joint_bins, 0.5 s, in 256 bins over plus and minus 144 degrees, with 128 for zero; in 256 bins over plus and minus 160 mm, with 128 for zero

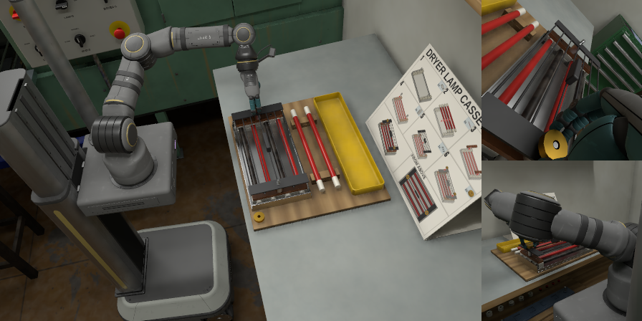R joints 102 -69 93 86 32 88 89, 459 119 100, 0 0 -100, -8 -100 0, 26, tips 13 20 105, 21 59 105, 5 59 106. Torso joints 521. Base. Camera 460 -816 1009, -6 63 -78, 99 -8 -13

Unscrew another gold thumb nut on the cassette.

112 142 128 150 121 94 98 23 129 139 125 127 123 127 128 123 125 128 128 128 128
